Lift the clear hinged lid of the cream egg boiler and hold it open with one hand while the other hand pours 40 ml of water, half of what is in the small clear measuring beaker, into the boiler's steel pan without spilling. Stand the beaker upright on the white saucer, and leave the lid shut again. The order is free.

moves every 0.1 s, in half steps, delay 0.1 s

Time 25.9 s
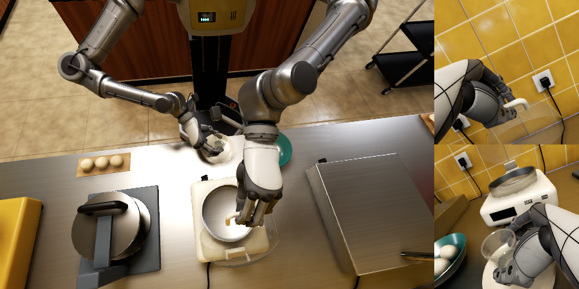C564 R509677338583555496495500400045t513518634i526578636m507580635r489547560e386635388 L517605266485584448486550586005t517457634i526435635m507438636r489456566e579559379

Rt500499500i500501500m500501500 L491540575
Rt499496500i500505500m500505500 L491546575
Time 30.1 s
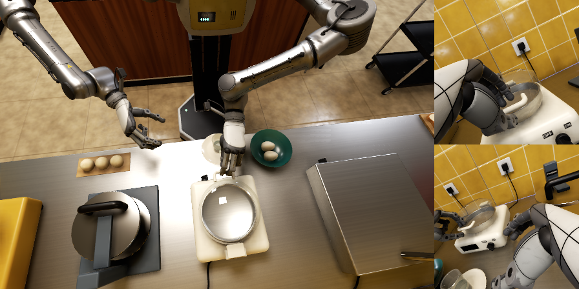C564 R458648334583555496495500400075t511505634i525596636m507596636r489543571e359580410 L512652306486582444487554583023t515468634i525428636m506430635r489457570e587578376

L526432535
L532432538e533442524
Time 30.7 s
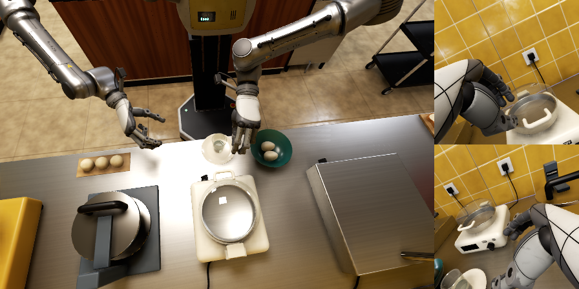C564 R458648334583555496495500400075t511505634i525596636m507596636r489543571e359580410 L520632316486582444487555583022t515469634i525430636m506430635r489457571e598562384

L521468523
L514480514
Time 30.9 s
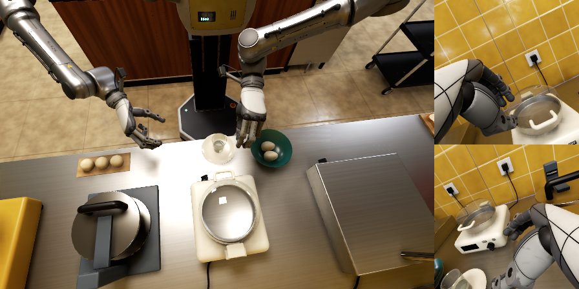C564 R458648334583555496495500400075t511505634i525596636m507596636r489543571e359580410 L523628318486582444487554583022t515469634i525430636m506430635r489457571e601559386

hold
hold
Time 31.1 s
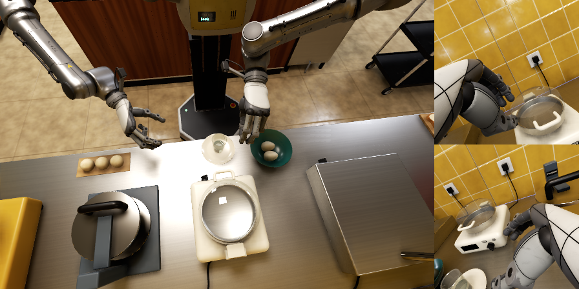C564 R458648334583555496495500400075t511505634i525596636m507596636r489543571e359580410 L524626320486582444487554583022t515469634i525430636m506430635r489457571e602557388

hold
hold
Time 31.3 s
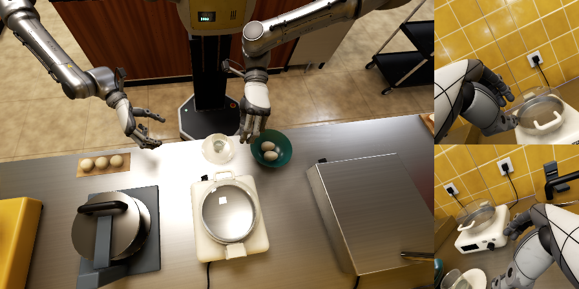C564 R458648334583555496495500400075t511505634i525596636m507596636r489543571e359580410 L524626320486582444487554583022t515469634i525430636m506430635r489457571e603557388

hold
hold
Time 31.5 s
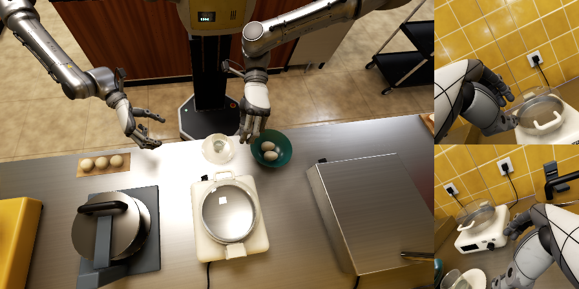C564 R458648334583555496495500400075t511505634i525596636m507596636r489543571e359580410 L524626320486582444487554583022t515469634i525430636m506430635r489457571e603557388

R503498504
hold
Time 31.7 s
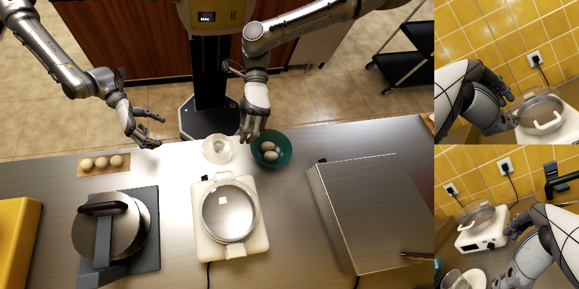C564 R458648334583555496495500400075t511505634i525596636m507596636r489543571e359580410 L524626320486582444487554583022t515469634i525430636m506430635r489457571e603557388

hold
hold
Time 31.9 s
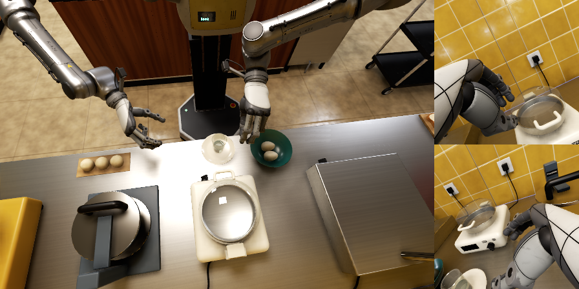C564 R458648334583555496495500400075t511505634i525596636m507596636r489543571e359580410 L524626320486582444487554583022t515469634i525430636m506430635r489457571e603557388

hold
hold
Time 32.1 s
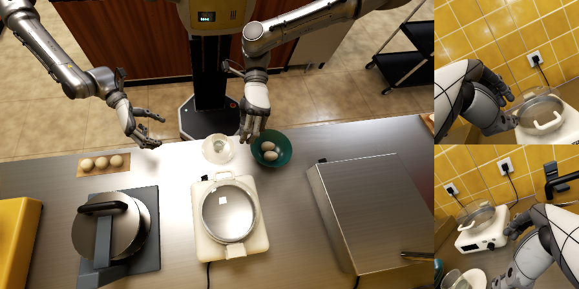C564 R458648334583555496495500400075t511505634i525596636m507596636r489543571e359580410 L524626320486582444487554583022t515469634i525430636m506430635r489457571e603557388

hold
hold
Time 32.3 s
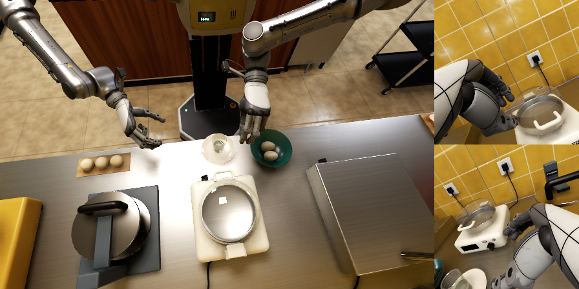C564 R458648334583555496495500400075t511505634i525596636m507596636r489543571e359580410 L524626320486582444487554583022t515469634i525430636m506430635r489457571e603557388

hold
hold
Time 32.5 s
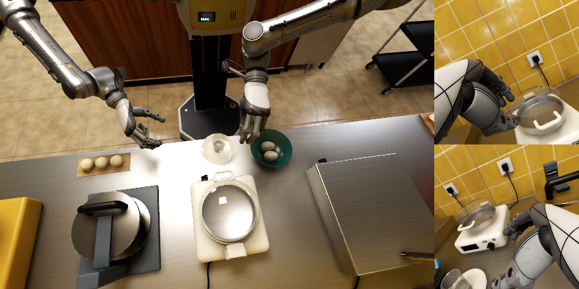C564 R458648334583555496495500400075t511505634i525596636m507596636r489543571e359580410 L524626320486582444487554583022t515469634i525430636m506430635r489457571e603557388

done
